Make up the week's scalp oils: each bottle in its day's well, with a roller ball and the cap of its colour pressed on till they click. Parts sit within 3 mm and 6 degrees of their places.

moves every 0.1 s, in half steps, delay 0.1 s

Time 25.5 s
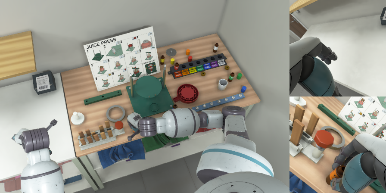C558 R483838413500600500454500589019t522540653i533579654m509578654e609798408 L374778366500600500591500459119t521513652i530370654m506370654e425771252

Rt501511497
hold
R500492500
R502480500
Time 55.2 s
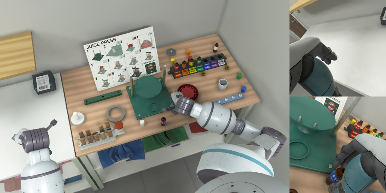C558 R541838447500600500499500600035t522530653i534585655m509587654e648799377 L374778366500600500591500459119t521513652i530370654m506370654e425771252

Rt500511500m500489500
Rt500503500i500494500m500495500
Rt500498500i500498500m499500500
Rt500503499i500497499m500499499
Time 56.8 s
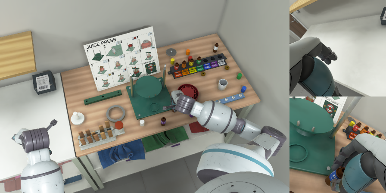C558 R542832448500600500499500600019t522538653i534577654m509578654e648798378 L374778366500600501591500459119t521513652i530370654m506370654e425771252

R540424548t501508498i499496499e514468522
R556442568t501509498i499495499m499495498e520470512
R568466582t501510498e520478500
R574484588500502500500t501511498i499494499m499494498e520482496
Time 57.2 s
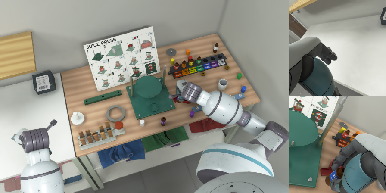C558 R552819460500600500499500600019t522538653i534577654m509578654e652792381 L374778366500600501591500459119t521513652i530370654m506370654e425771252

R574492590500502500500e516484498
R572494590t501512497i499493498m500494498e512484502
R570494592e508486506
R570496592502502500500e506482512
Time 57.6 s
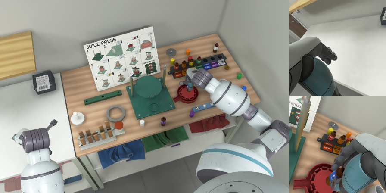C558 R566818478500600499500501600018t522538653i534576655m509578654e654789381 L374778366500600501591500459119t521513652i530370654m506370654e425771252

R570498594e502480518
R566494596e498482522
R564494596e494478530
R564502596502502498500e492478532
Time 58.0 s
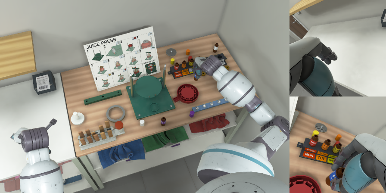C558 R580818497500600499501501600018t522538653i534576655m509578654e654785386 L374779365500600500591500459119t521513652i530370654m506370654e425771252

R554496602e484478540
R550494604502502500500e480474546
R550500604e474470554
R546500606e470468556
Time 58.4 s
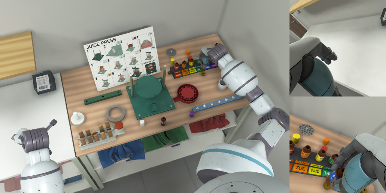C558 R589817515499600499502501600018t522538653i534576655m509578654e651781392 L374778365500600501591500459119t521513652i530370654m506370654e425771252

R540502602e468466556
R534506592e466470552
R528512572502502498500e474472540
R520516552e478482530
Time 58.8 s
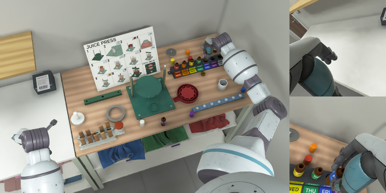C558 R597818535499600499502501600018t522538653i534576655m509578654e645774404 L374778366500600500591500459119t521513652i530370654m506370654e425770252

R510514530
R504514514
hold
Rt502508498i499496499m500496499
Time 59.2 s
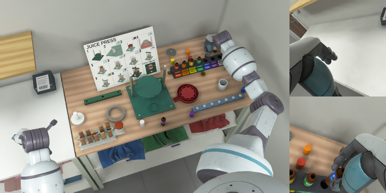C558 R599821540500600499503501600018t522538653i534576655m509578654e641771408 L374778366500600500591500459119t521513652i530370654m506370654e425771252

R500500500502500500500
hold
Rt501508498
R500506500
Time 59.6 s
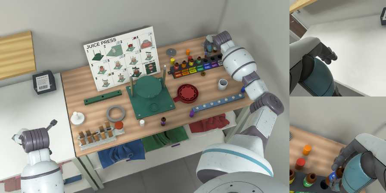C558 R599821541500600500502500600019t523538653i534577655m509578654e642772408 L374778366500600500591500459119t521513652i530370654m506370654e425771252

R500518500
R500532500
R500536500
R500536500
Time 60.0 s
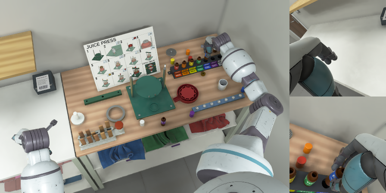C558 R599826541500600500502500600019t523538653i534577655m509578654e641773407 L374778366500600500591500459119t521513652i530370654m506370654e425771252

R500530500
R500530500
R500530500
R500532500
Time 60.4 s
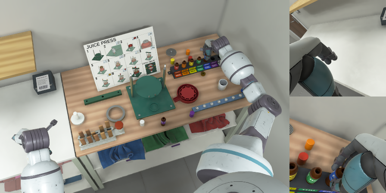C558 R599832541500600500502500600019t523538653i534577655m509578654e640775407 L374778366500600500591500459119t521513652i530370654m506370654e425771252

R500528500
R500518500
hold
R500504500
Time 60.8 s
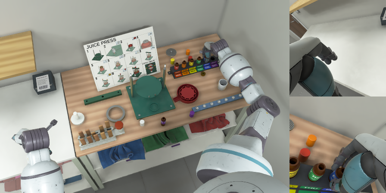C558 R599836541500600500502500600019t523538653i534576655m509577654e639777407 L374778366500600500591500459119t521513652i530370654m506370654e425771252

Rt500508498m500496498
Rt500509498
Rt500507498i499496499m500497499
Rt500502500i500499500m500499500
Rt501500500i500501500m500501500
Rt500499500m500501500
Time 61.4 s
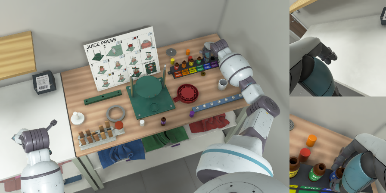C558 R599836541500600500502500600020t522537653i534577655m509577654e639777407 L374778365500600501591500459119t521513652i530370654m506370654e425771252

Ri500501500m500501500
Rt500499500i500501500m500501500
Rt500497500i500504500m500504500
Rt500493500i500508500m500507500
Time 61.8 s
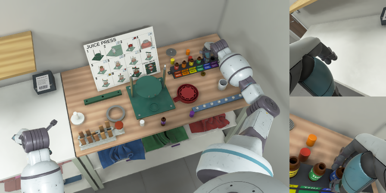C558 R599836541500600500502500600023t522535653i534578655m509579654e639777407 L374778366500600500591500459119t521513652i530370654m506370654e425771252

Rt499494500
Rt499497500
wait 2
R500498500m500501500
R500486500t500496500i500504500m500504500
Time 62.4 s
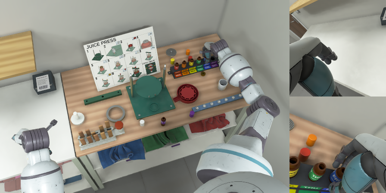C558 R599836541500600500502500600036t522530653i534586655m509586654e639777407 L374778366500600500591500459119t521513652i530370654m506370654e425771252

R500468498t500495500i500505500m500505500
R498438496t500496500e518474502
R494416490500502500500e520472502
R480412470
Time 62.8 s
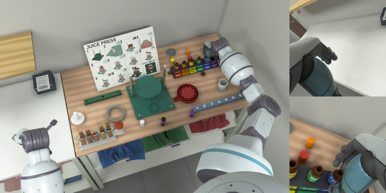C558 R599828540500600500503500600044t521526653i534591655m509590654e642773407 L374778366500600500591500459119t521513652i530370654m506370654e425771252

R466430446
R450460424498502500500
R440484414498504500500
R436504406e520528462
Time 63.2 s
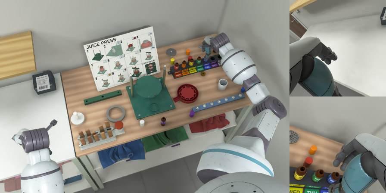C558 R593816531500600501504499600045t521526653i534591655m509591654e645775403 L374779365500600500591500459119t521513652i530370654m506370654e425771252

R434512404498502500500e516528464
R434514404498504500500e512526468
R432510406e508524472
R430508406498504500500e504518480
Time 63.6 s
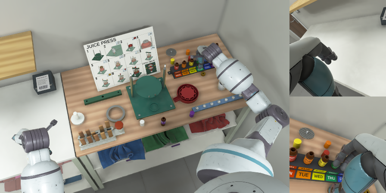C558 R579817510500600501507499600045t521526653i534591655m509591654e649782394 L374778366500600501591500459119t521513652i530370654m506370654e425771252

R428504406
R426502408498504500500
R426498410
R426494410498504500500e490510502
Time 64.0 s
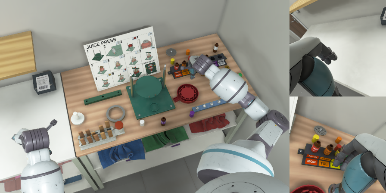C558 R567817494500600501509499600045t521526653i534591655m509591654e649785391 L374778365500600500591500459119t521513652i530370654m506370654e426771252

R426494410e488508506
R426496408498504500500e484508510
R428496408e478510512
R430498406496504500500e476510516
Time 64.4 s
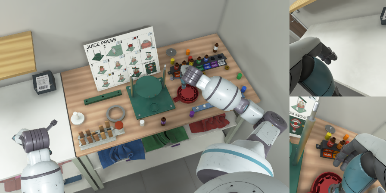C558 R553816476500600501512499599045t521526653i534591655m509591654e647787391 L374779365500600500591500459119t521513652i530370654m506370654e425771252

R434504404e472512516
R434506402498504500500e470514516
R438508402e468518512
R442514400498502500500e466520512
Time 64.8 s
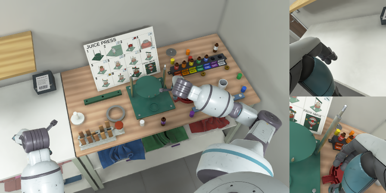C558 R539816457500600501514499599045t521526653i534591655m509591654e642789394 L374779366500600500591500459119t521513652i530370654m506370654e425771252

R446520400498502500500e464522510
R450524406498504500500e462526508
R456524414e462526504
R466528432e468526500
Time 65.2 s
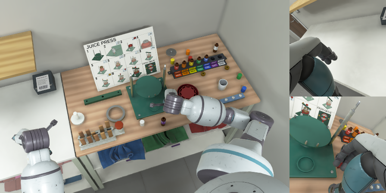C558 R529819437500600502516498599045t521526653i534591655m509591654e635794396 L374778366500600501591500459119t521513652i530370654m506370654e425770252

R474522450e476520498
R484520472e486516496
R492514486e494508496
R498512494
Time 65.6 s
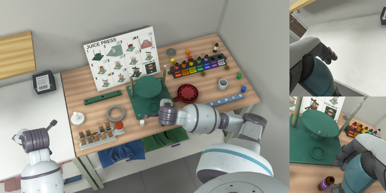C558 R523824426500600501517499599045t521526653i534591655m509591654e630798396 L374778366500600501591500459119t521514652i530370654m506370654e425771252

hold
hold
hold
R502516502
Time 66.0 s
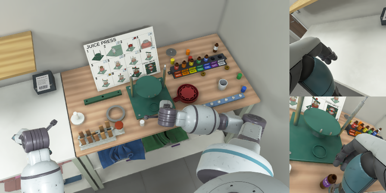C558 R523825425500600500517500599045t521526653i534591655m509591654e630798395 L374778366500600500591500459119t521513652i530370654m506370654e425771252

R502534504
R502552504
R502554502e510506484
R500544500e508504488
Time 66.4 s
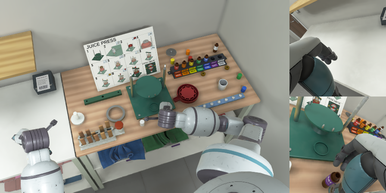C558 R523834426501600500517500599045t521526653i534591655m509591654e632800392 L374778366500600500591500459119t521513652i530370654m506370654e425771252

R500528502e506502492
R500514500e504502494
Re502502496
hold
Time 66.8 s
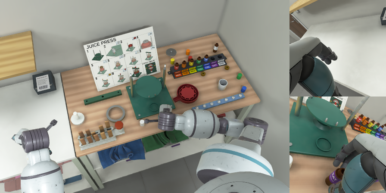C558 R523837426500600500517500599045t521526653i534591655m509591654e632800391 L374778365500600500591500459119t521513652i530370654m506370654e425771252

R500500500t500503500i500497500m500498500
Rt500507500i500493500m500495500
Rt500510500i500490500m500492500
Rt500511500i500489500m500490500
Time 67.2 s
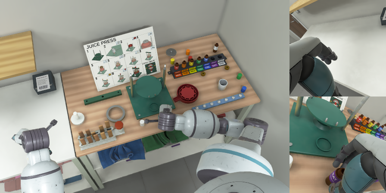C558 R523837426500600500517500599037t521530653i534586655m509588654e632800391 L374778366500600501591500459119t521513652i530370654m506370654e425771252

R500500500500502500500t500510500i500493500m500489500
Rt500504500i500494500m500495500
Rt500500499i499498500m500499500
Rt500505498i499496499m500499499
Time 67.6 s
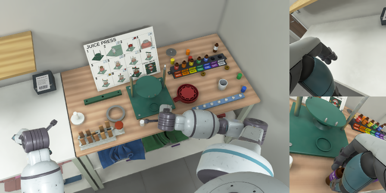C558 R523837426500600500518500598021t521537654i534578655m509579655e632801391 L374778366500600501591500459119t521513652i530370654m506370654e425771252

Rt501511497i499495498m500496498
Rt501512497i499494498
Rt501509498i499496499
hold
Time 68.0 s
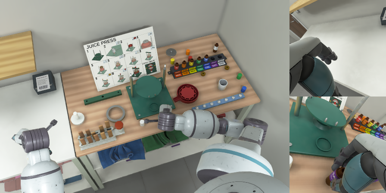C558 R523838426500600500518500598019t521538653i534577655m509579654e632801391 L374778366500600500591500459119t521513652i530370654m506370654e425771252

hold
R502488502
R506474510
R522466534e518478510
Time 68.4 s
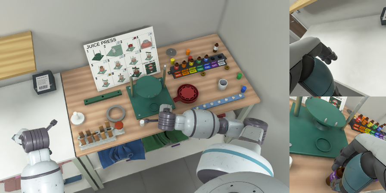C558 R524835427500600500518500598019t521538653i533577655m509579654e632800392 L374778366500600500591500459119t521513652i530370654m506370654e425771252

R540466558e536466508
R556470578e550460500
R562474586t501510497i500495498e550462494
R564480592t501511497i499494498m499495498e550466490
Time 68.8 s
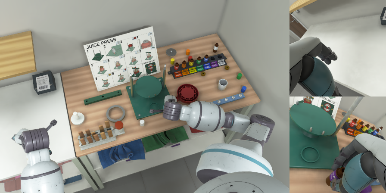C558 R533829441500600500518500598019t521538653i534577655m509579654e640793392 L374778366500600501591500459119t521513652i530370654m506370654e425770252

R566484592t501512497i499493498e542472488
R564482590e536476488
R566480590502498500500e534478486
R568482588e530482486
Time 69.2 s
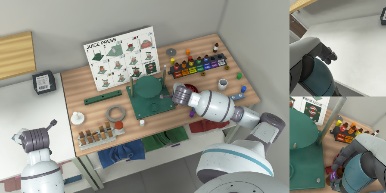C558 R546826459500600499517501599019t521539653i534577655m509578654e648788390 L374778366500600501591500459119t521513652i530370654m506370654e425771252

R572480588e524484488
R572480584e522482492
R574478582e522482492
R574478582e516486494
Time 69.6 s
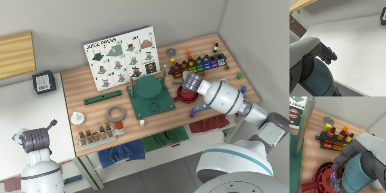C558 R561822476500600500517500599019t521539653i534577655m509578654e653784388 L374778366500600501591500459119t521514652i530370654m506370654e425771252

R576478580e516484496
R578478580e514482498
R580480578e512480502
R578482578500498500500
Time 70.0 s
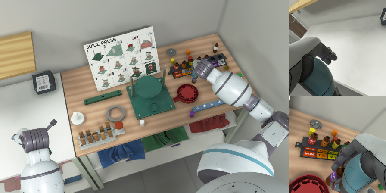C558 R576818493500600500517500599019t521539653i534577655m509578654e655781388 L374778365500600501591500459119t521513652i530370654m506370654e426770252

R576482582
R572484586
R572490588e496476524
R568496590e490474532
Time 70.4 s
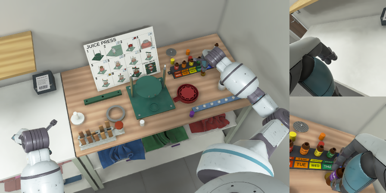C558 R591815510500600499516501599019t521539653i534577655m509578654e655777392 L374778365500600501591500459119t521513652i530370654m506370654e425771252

R564498592e484476536
R558502596e478476540
R554508598e474472544
R550514592e468472550
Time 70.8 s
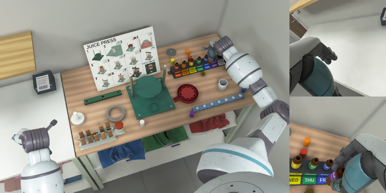C558 R602815526499600499516501599019t521539653i534577655m509578654e652773398 L374778366500600501591500459119t521513652i530370654m506370654e425771252

R544516584e468474544
R534516566e474476536
R526518546e478486526
R516518526e486496514
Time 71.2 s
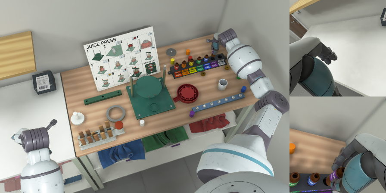C558 R611819542500600499516501599019t521539653i534577655m509578654e645766408 L374779366501600500591500459119t521513652i530370654m506370654e425771252

R504512514504498500500
R502510504
Rt501507498i499495498m500496498
hold
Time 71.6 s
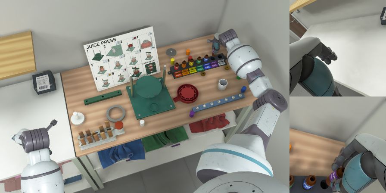C558 R612821544500600500515500599019t521539653i534577655m509578654e644767409 L374779366500600500591500459119t521513652i530370654m506370654e425771252

R498498500
Rm500497499
hold
hold
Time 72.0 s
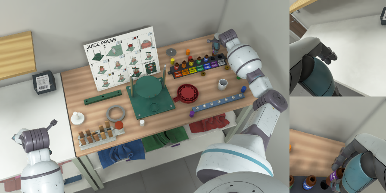C558 R612820544500600500515500599019t521538653i534576654m509578654e644767409 L374778366500600500591500459119t521513652i530370654m506370654e425771252

R498500500
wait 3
R502512500
R502526500
R502538500
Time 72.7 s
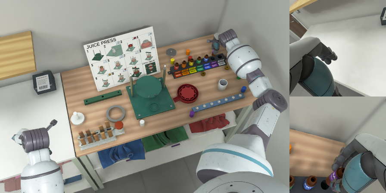C558 R611822544500600500515500599019t521538653i534576654m509578654e643767409 L374778365500600501591500459119t521513652i530370654m506370654e425771252

R500536500
R500532500
R500530498
R500530500
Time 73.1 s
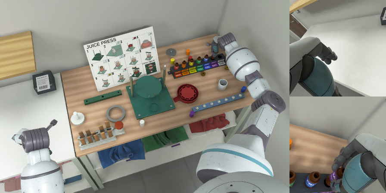C558 R611828544500600500515500599019t521538653i534576654m509578654e642769409 L374778366500600500591500459119t521513652i530370654m506370654e425771252

R500532500
R500530500
R500526500
R500514500
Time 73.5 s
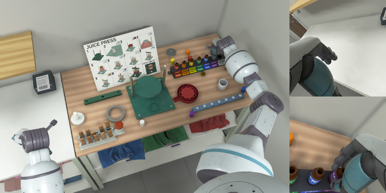C558 R611835544500600500515500599019t521538653i534576654m509578654e641772408 L374778366500600500591500459119t521513652i530370654m506370654e425771252

hold
Rt502509498
Ri500496499
R500502500
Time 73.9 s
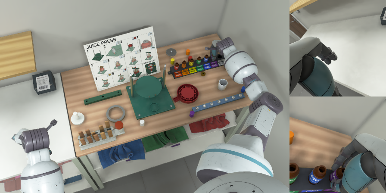C558 R611836544500600500515500599019t521538653i534576654m509578654e641772408 L374778365500600501591500459119t521513652i530370654m506370654e425771252

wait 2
R502504500i499496499
hold
Rt501509498i499495499
Rt501511498m500496499
Rt501512497i499494498m500495498
hold
Rt501506498i499497499m500497499
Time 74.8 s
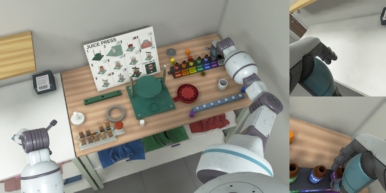C558 R611836544500600501515499599018t521539653i534576655m509578654e641772408 L374778365500600501591500459119t521513652i530370654m506370654e425771252

Rt500499500i500500501m500500501
Ri500501500m500501500
Rt500499500i500501500m500501500
Rt500499500m500501500
Rt500499500i500502500m500502500
Rt500495500i500506500m500506500
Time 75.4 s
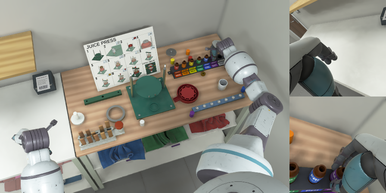C558 R612837544500600500515500599023t521536653i534578655m509580654e641772408 L374778366500600500591500459119t521513652i530370654m506370654e425771252

Rt500493500i500508500m500507500
R500500500t500495500m500504500
hold
Ri499500500
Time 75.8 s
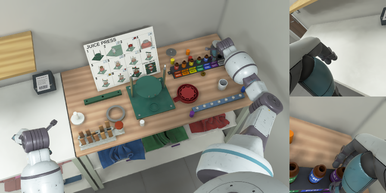C558 R612837544500600500515500599035t521530653i534586655m509586654e641772408 L374778366500600501591500459119t521513652i530370654m506370654e425771252

hold
R500494500t500497500i500503500m500503500e504490504
R500482500t500495500i500505500m500505500
R500462500500502500500
R502444500498504500500
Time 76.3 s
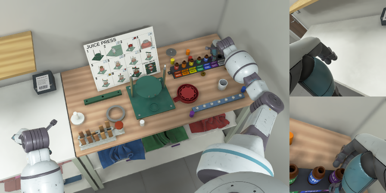C558 R612833544500600500515500599043t521526653i534590655m509590654e642770408 L374778366500600501591500459119t521513652i530370654m506370654e425770252

R506436514500508500500
R516444532500512500500
R520466554500518500500
R520488576498522500500e438444568
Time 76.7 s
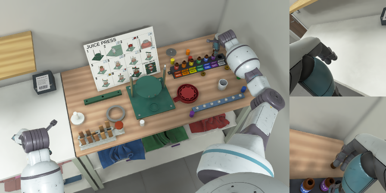C558 R614823550499600500523500597045t521525653i534591655m509591654e639765413 L374778365500600501591500459119t521513652i530370654m506370654e425771252

R518500582500520498500e428434576
R520498570500514498500e434434562
R520496554502508498500e442444550
R520498540e448460540
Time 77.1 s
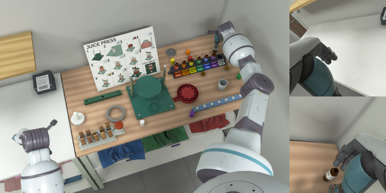C558 R617823563500600499533501595045t521525653i534591655m509591654e628755424 L374779366500600500591500459119t521513652i530370654m506370654e425771252

R520508530e452478526
R514516518502502500500
R506514512
hold
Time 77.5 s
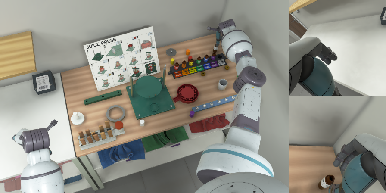C558 R620825568499600500534500594045t521525653i534591655m509591654e618750430 L374778366500600500591500459119t521513652i530370654m506370654e425771252

hold
hold
hold
hold
